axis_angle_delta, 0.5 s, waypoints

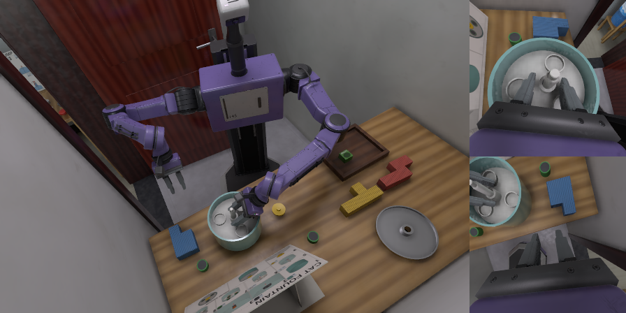R 447 -307 183, 39 9 -92, 23 -97 0, 32. L 560 -124 100, 4 -71 -71, -100 -6 1, 48. Base. Camera 976 -56 983, -61 -3 -79, 14 98 -14

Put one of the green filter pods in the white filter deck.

right position: -1.2 9.7 0.7; rotation: -0.24 0.74 0.63 4.2
left position: 0.7 6.9 7.0; rotation: 0.44 0.17 0.88 10.1
